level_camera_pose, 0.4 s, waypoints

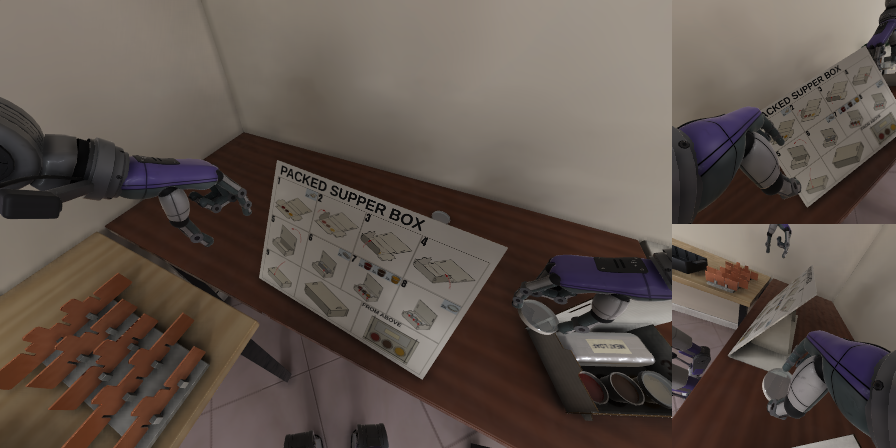R 334 372 123, -13 97 -18, -81 0 59, 32, tips 16 14 124, 15 79 125, 6 45 64, -10 43 57. L -174 272 231, 20 98 -4, -65 11 -76, 38, tips 15 -10 124, 15 -83 125, 6 -43 74, -10 -40 66. Base. Head -5 50. Camera 1329, 0 77 64, 100 0 0
R584593281487597482419500559032t500500500i500500500m500500500r500500500 L456568308520598496435511424038t500500500i500500500m500500500r500500500 B500500500 E500500

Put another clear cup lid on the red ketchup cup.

R596596262483597481424500564017t501507499i501493499m500499500 L456568308520598496435510424038r500500499
